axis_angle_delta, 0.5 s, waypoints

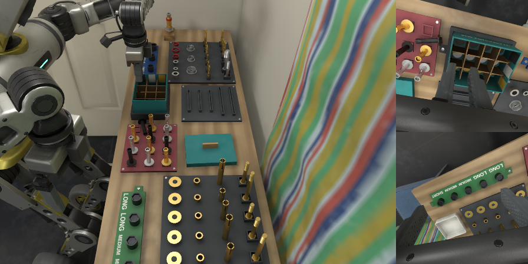R 342 -306 270, 0 0 -100, 0 100 0, 110. L 315 175 161, -1 2 -100, -20 98 2, 19. Base. Camera 619 -617 777, -9 68 -72, 99 17 4

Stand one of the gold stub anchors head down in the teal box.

right position: 0.0 0.0 0.0
left position: 5.1 -7.6 -4.2; rotation: -0.90 -0.36 0.23 1.1; gripper: 2.9
base: 0.0 0.0 0.0
